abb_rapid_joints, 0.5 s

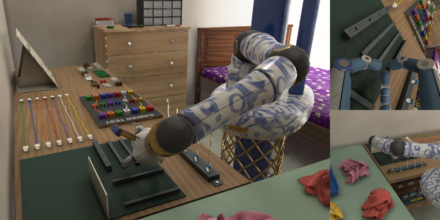R joints -37 86 -68 73 22 77 171, 518 -138 38, -43 -70 -57, -90 27 35, 14, tips 0 -15 132, 13 7 132, -13 8 133. Torso joints 480. Camera 1073 298 430, -79 -50 -36, -54 84 1
MoveAbsJ [-37.0,86.2,-68.0,73.0,22.3,77.4,170.5], vmax, fine, tool0;
g_MoveTo 13.9;
Set_thumb [0.0,-15.3,132.3];
Set_index [12.5,7.3,132.3];
Set_middle [-12.8,8.0,132.8];
Set_torso [480.3];

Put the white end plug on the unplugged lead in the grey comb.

MoveAbsJ [-43.1,80.4,-69.6,84.5,22.9,66.5,146.7], vmax, fine, tool0;
g_MoveTo 14.1;
Set_thumb [0.0,-15.4,132.3];
Set_index [12.7,7.3,132.3];
Set_middle [-13.3,8.5,132.8];
